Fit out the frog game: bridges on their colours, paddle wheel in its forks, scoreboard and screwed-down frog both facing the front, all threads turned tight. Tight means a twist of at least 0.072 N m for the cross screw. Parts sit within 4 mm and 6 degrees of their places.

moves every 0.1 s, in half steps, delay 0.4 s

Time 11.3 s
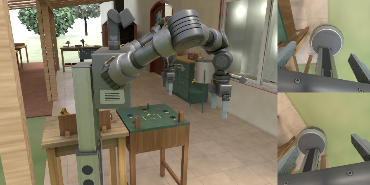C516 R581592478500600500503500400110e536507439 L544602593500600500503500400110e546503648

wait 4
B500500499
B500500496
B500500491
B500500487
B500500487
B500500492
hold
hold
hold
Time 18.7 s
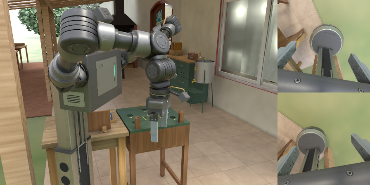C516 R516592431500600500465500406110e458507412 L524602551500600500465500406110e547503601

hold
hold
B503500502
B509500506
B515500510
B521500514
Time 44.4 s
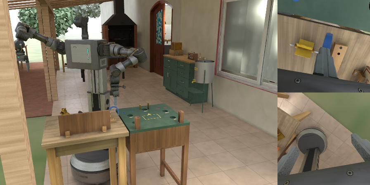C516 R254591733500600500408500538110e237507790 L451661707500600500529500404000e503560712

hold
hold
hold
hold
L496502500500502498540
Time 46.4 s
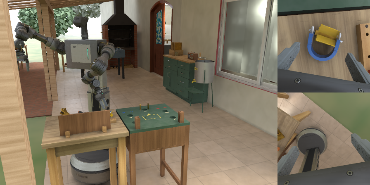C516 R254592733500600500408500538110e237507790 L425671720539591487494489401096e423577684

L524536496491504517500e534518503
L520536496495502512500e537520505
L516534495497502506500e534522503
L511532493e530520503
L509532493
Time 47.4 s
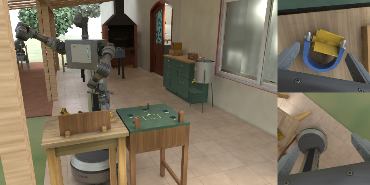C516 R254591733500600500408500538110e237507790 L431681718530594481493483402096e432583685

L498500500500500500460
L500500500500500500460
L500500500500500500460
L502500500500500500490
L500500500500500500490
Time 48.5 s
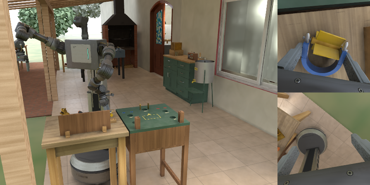C516 R254592733500600500408500538110e237507790 L432684718529594481492483402082e435586686

L500448502
L500430500e468438479
L504428500500498500500e464430481
L522436498502496502500e509434485
L544450498503494506500e580454493
L576480495503492510500
L602504493503488514500
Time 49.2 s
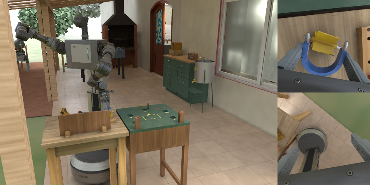C516 R255592732500600500408500538110e237507790 L432675718529594481492483402082e433580684

L614516492503486514500
L614516492503486514500
L610516492503486516500
L610516494505486516500e708474681
L612516494505486514500e664476676
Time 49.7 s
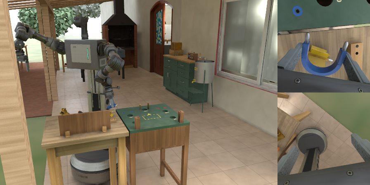C516 R254592732500600500408500538110e237507790 L447668717524596486500485401082e456570685

L616514492505486514500e616470657
L618514490505486514500
L616516490505486514500
L610520492507484513500
L606526493507484515500
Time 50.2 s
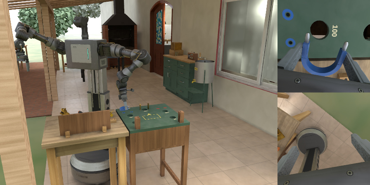C516 R254591733500600500408500538110e237507790 L473673716514599492514490401082e509564720

L584534495507486513500
L558538497505490508500
L528528500
L510512499
hold
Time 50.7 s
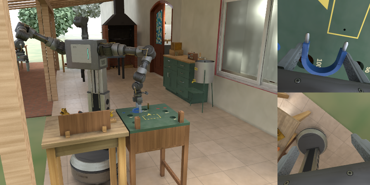C516 R254591733500600500408500538110e237507790 L500678714503600499527498404082e521557741

L498498502
hold
L498502500500500502500
L498506500498500502500
L498508500498500502500
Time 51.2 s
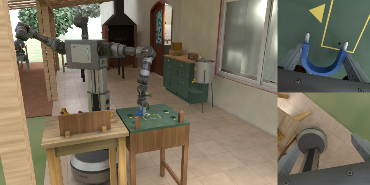C516 R254592732500600500408500538110e237507790 L505683714501600501530500405082e520558739

L498508500
L498508500
L500510500
L500510500
L500510500
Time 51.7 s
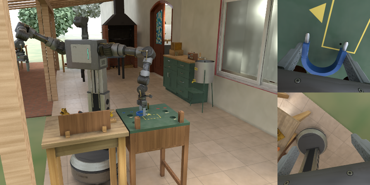C516 R254592732500600500408500538110e237507790 L505684714500600500530500405082e520559739

L500508500
L500508500
L500508500
L500510500
L500508500
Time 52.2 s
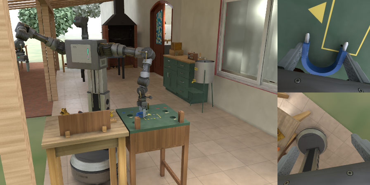C516 R254592732500600500408500538110e237507790 L505687714499600500530500405082e519560737

hold
L500498500
hold
hold
hold
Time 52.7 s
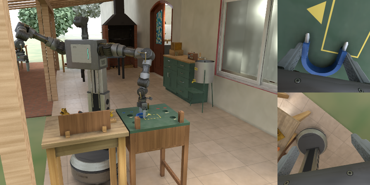C516 R254591733500600500408500538110e237507790 L505689714499600500530500405082e518561735

hold
hold
L498500502500500500515
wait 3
L500498500502500496500
L498496498505500486500
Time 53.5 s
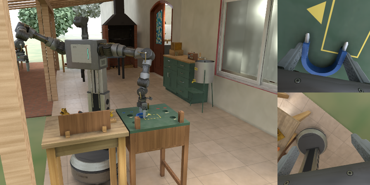C516 R254592733500600500408500538110e237507790 L505689714500600500530500405082e518561735

L494494497510500471500
L492490499514500457500
L490486497517500446500
L488482495517500440500e425554404
L487480493517502440500e405564396
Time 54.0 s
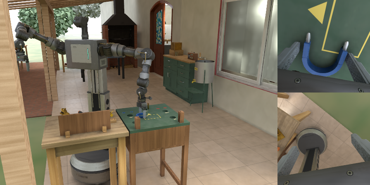C516 R254591733500600500408500538110e237507790 L505689714503600501530500405097e518562734

L488480495517502442500
L490480495515500446500
L492482497512500457500e397552429
L494488499509500469500
hold
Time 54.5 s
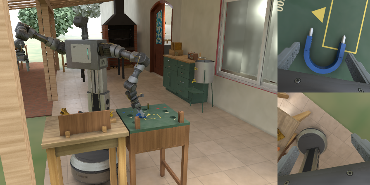C516 R254592732500600500408500538110e237507790 L502685713542590513530500405097e504571716

L500498500
hold
hold
L512512505
L523524508
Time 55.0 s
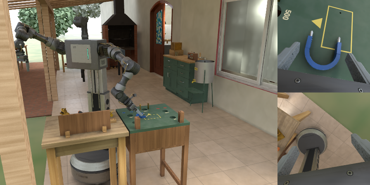C516 R254592732500600500408500538110e237507790 L500682712567571521530500405097e485581701

L531530511
L529528510500500500500
L521518506
hold
hold
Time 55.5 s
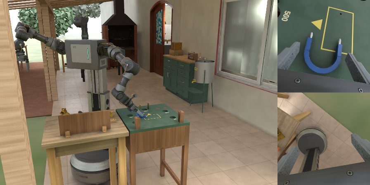C516 R254592733500600500408500538110e237507790 L503684713567571521530500405097e485583702

L498498498500500500460
L498498498500500500460
L500500500500500500460
L500500500500500500460
L500500500500500500490
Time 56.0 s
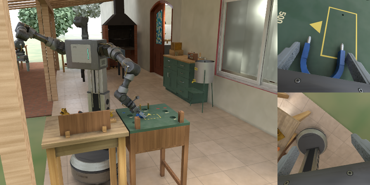C516 R254591733500600500408500538110e237507790 L507688715567571521530500405097e486584703

L500500500500500500490
L500500500500500500490
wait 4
L500474502
L498452502498498498500
L493450507488482499500
L485466511476464498500
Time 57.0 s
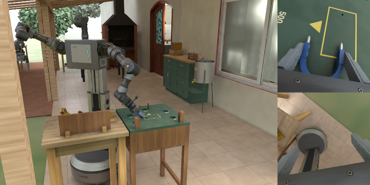C516 R254592733500600500408500538110e237507790 L506687714567571521530500405082e486584703

L481480518467448495500
L477488518461438493500
L476492520461432491500
L474492520461430491500e515484507
L474492520463430491500e510476501
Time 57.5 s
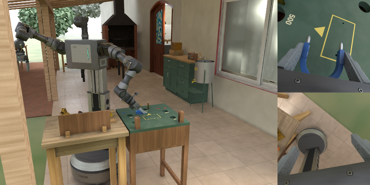C516 R254591733500600500408500538110e237507790 L505679716565573523543490410082e491579705

L474490520463428489500e510480503
L474490520467428487500e513484507
L474492520469426485500
L473492518470426483500
L474490520470426481500
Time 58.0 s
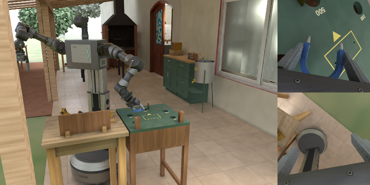C516 R254591733500600500408500538110e237507790 L499677720554577533581463454082e494576706

L474490520474428480500
L474490520476426480500
L474490520478426478500
L474490520480424476500
L475492518482424475500
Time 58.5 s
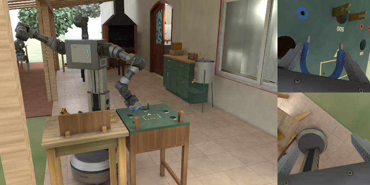C516 R254592732500600500408500538110e237507790 L493675725542580542583447517082e497573709

L477492516484426475500
L479494516486426473500e511490509
L477494516487426471500
L479496514491426471500
L481496514493426470500
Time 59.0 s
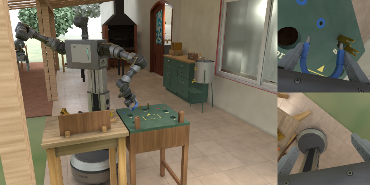C516 R254592732500600500408500538110e237507790 L486673730528581551545442568082e501572712

L485498511495426468500
L485498511497426468500
L485498509499426468500
L485498511501426466500
L481502512503426464500
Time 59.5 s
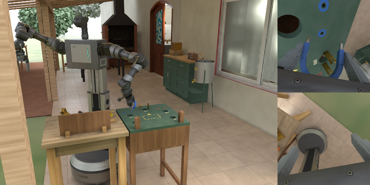C516 R254592732500600500408500538110e237507790 L482673733515581557483445582082e503570715

L477506516507428463500
L477510514509430465500
L481512514511430465500
L485516509513430463500
L487518507515432463500
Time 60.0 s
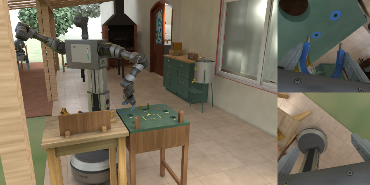C516 R254592733500600500408500538110e237507790 L478673736500578562426458553082e506571718

L488520505515436463500
L492520505515442467500
L494516503512456475500
L498510500511470483500
L500504500505486492500
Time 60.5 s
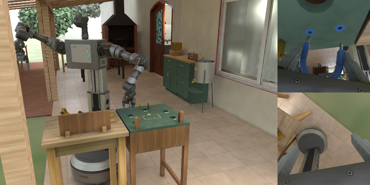C516 R254591733500600500408500538110e237507790 L473677738486573567402483498082e506574718

hold
hold
hold
L498502500500500500500
L498506500
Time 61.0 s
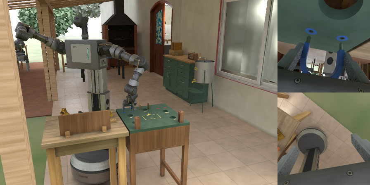C516 R254591733500600500408500538110e237507790 L473680739479571568405500470082e505577719

L498510500
L498512502498500500500
L500512502
L500512500
L500512498
L500512500
L500512500
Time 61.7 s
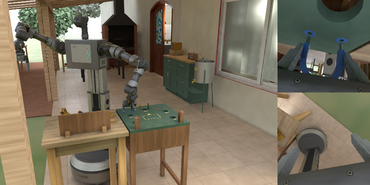C516 R254592732500600500408500538110e237507790 L472681739479571567405500470082e504578718

L500512500
L500512500
L500510500
L500512500
L500512500
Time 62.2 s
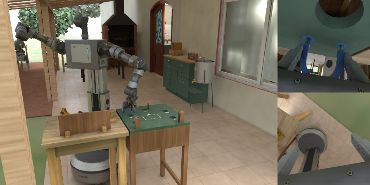C516 R254592732500600500408500538110e237507790 L472685739479571567405500470082e503580718

L500510500e491504491
L500498500e502500502
Le504500504
hold
hold
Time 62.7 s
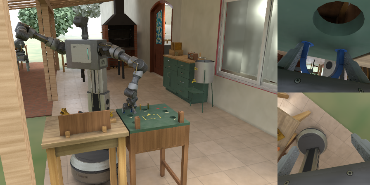C516 R254591733500600500408500538110e237507790 L472687739479571567405499470082e502582717

hold
hold
L498500500500500500512
hold
hold
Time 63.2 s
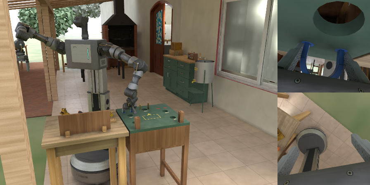C516 R255591732500600500408500538110e237507790 L472687739479571567405499470082e502582717

hold
L500492500
L500462500
L500428500
L500396500
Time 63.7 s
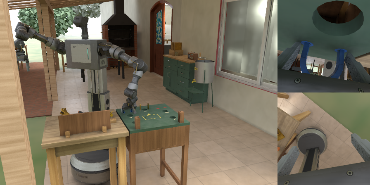C516 R254591733500600500408500538110e237507790 L472687739479571567405500470094e502582717

L496384498500500500460
L481388484496506504460
L461408465489514509460
L436442439475530518468
L419472423466542525500
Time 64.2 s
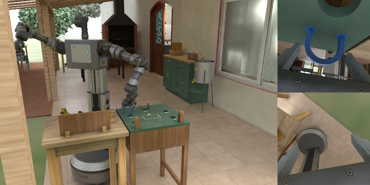C516 R254592732500600500408500538110e237507790 L472676739479571567405500470094e507574720

L406490414462550527500
L404496412462550525500e453510442
L406496412464550521500
L406496410464550519500e436506433
L404496410465552517500e428498430
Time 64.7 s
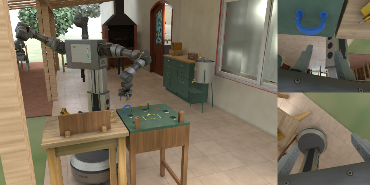C516 R254591733500600500408500538110e237507790 L462657729482579559402487488045e510566721

L404498410465554515500e419484427
L406496410467554511500e414482429
L408494410467556509500e406478432
L408494412466556507500e402480438
L410496411466558503500
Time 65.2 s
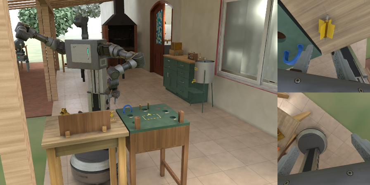C516 R254591733500600500408500538110e237507790 L439656707488591539410473535045e496568706

L417500419466562501500
L430506430468562499500
L445522447476548496500
L458532459484532497500
L478526478492516499500
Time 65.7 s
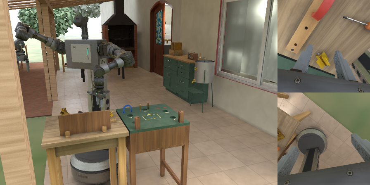C516 R254591733500600500408500538110e237507790 L417655686495598517439483577045e474563690

hold
L500500500498500500500
hold
hold
L500504500
